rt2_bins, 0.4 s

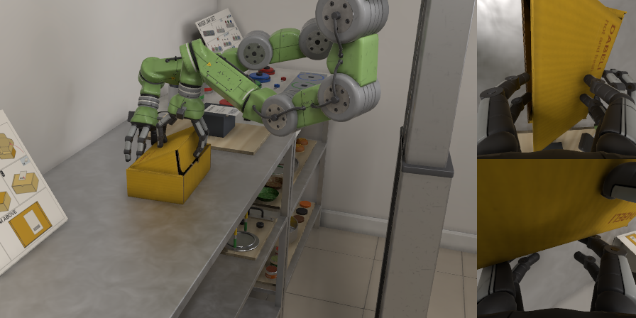R 643 -23 47, 0 50 -86, 0 86 50, 61, tips 18 -38 147, 18 39 147, -18 38 147, -18 -38 147. L 514 -4 112, 17 0 -99, 98 6 17, 84, tips 18 50 146, 18 -49 147, -18 -49 147, -18 49 147. Base. Camera 30 1438 720, 20 -90 -39, -97 -23 3

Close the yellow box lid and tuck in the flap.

0 128 128 128 128 128 128 135 129 128 127 128 127 127 128 128 128 128 128 128 121 128 115 128 161 128 91 128 128 128 128 128 128 128 128 128 128 128 128 128 128 128
